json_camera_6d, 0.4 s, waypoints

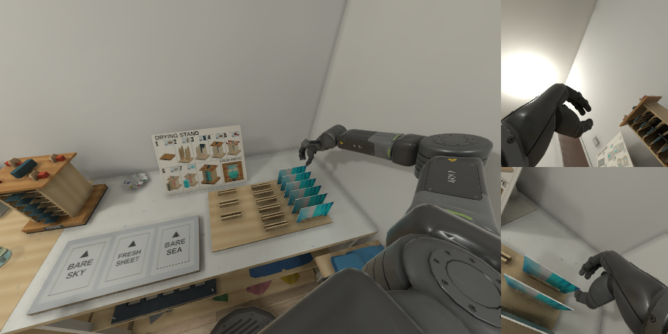R 269 -32 821, 0 75 67, -24 -65 72, 30, tips 15 24 124, 23 69 125, 6 69 125, -10 40 66, -21 39 60. L -682 313 351, -63 -52 58, -12 80 59, 13, tips 15 -33 124, 24 -61 126, 6 -61 125, -10 -40 66, -22 -39 60. Base. Head -29 42. Camera 671, 0 -75 -67
{"right": {"position": [0.269, -0.032, 0.821], "rotation": [-0.971, 0.156, -0.181, -0.239, -0.647, 0.724], "gripper": 0.030, "thumb": [0.015, 0.024, 0.124], "index": [0.023, 0.069, 0.125], "middle": [0.006, 0.069, 0.125], "ring": [-0.010, 0.040, 0.066], "little": [-0.021, 0.039, 0.060]}, "left": {"position": [-0.682, 0.313, 0.351], "rotation": [0.765, -0.301, 0.569, -0.121, 0.801, 0.586], "gripper": 0.013, "thumb": [0.015, -0.033, 0.124], "index": [0.024, -0.061, 0.126], "middle": [0.006, -0.061, 0.125], "ring": [-0.010, -0.040, 0.066], "little": [-0.022, -0.039, 0.060]}, "base": [0.000, 0.000, 0.000], "head": [-0.500, 0.729]}

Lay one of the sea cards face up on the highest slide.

{"right": {"position": [0.270, -0.017, 0.833], "rotation": [-0.972, 0.154, -0.177, -0.234, -0.639, 0.732], "gripper": 0.019, "thumb": [0.015, 0.030, 0.124], "index": [0.023, 0.064, 0.125], "middle": [0.006, 0.064, 0.125], "ring": [-0.010, 0.040, 0.067], "little": [-0.022, 0.040, 0.059]}, "left": {"position": [-0.681, 0.313, 0.351], "rotation": [0.766, -0.301, 0.568, -0.119, 0.802, 0.586], "gripper": 0.014, "thumb": [0.015, -0.032, 0.124], "index": [0.024, -0.062, 0.126], "middle": [0.006, -0.061, 0.125], "ring": [-0.010, -0.040, 0.066], "little": [-0.021, -0.039, 0.060]}, "base": [0.000, -0.001, 0.001], "head": [-0.499, 0.729]}
